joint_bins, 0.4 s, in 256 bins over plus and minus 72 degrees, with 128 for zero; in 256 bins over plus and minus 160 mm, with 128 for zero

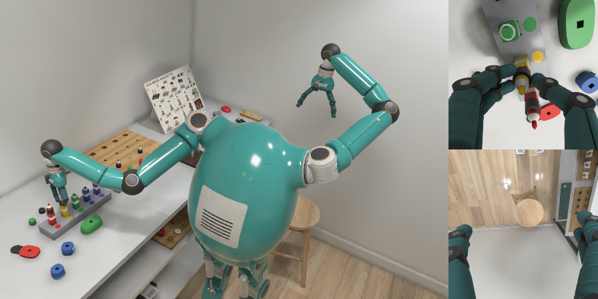R joints 116 51 -52 99 119 -115 -6, 361 -90 1233, 0 0 -100, 0 100 0, 126, tips 0 -75 146, 12 74 147, -12 74 147. L joints -50 17 104 75 -127 110 143, -392 588 894, 1 0 -100, -31 -95 0, 18, tips 0 18 146, 12 -16 147, -12 -17 147. Torso joints 474. Base. Camera -1047 -433 1896, 74 39 -55, 52 -85 9

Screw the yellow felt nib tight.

128 128 128 128 128 128 128 255 128 128 128 128 128 128 128 128 128 119 127 115 127 142 119 48 0 128 121 124 128 131 125 128 132 126 128 128 128 128
